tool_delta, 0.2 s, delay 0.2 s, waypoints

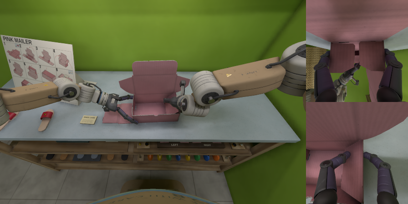R 104 466 400, -11 70 70, 99 11 5, 31, tips 0 -25 146, 0 23 147. L -84 496 364, 84 54 4, -5 0 100, 126, tips 0 73 145, 0 -73 146. Base. Head 0 50. Camera 527, 0 77 64, 100 0 0

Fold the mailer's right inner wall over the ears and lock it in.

R482505521488504489499t500501500i500499500 L500500500500500500489t500498501i500504501 B500500500
